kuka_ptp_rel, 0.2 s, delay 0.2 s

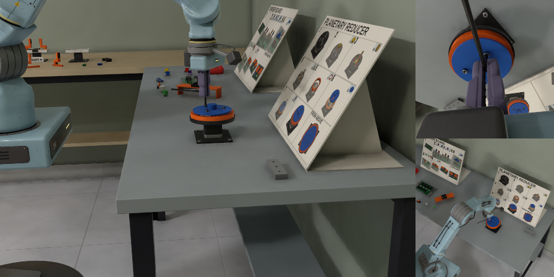R joints 28 35 24 103 -33 53 -156, 556 -98 107, 1 0 -100, 53 85 0, 3. Torso joints 416. Camera 469 -1267 349, 8 95 -29, 100 -9 -2

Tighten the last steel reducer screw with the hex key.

PTP_REL {A1 -4.06, A2 -0.87, A3 -5.68, A4 0.12, A5 4.72, A6 -1.07, A7 20.12}
GRIP(0.0)
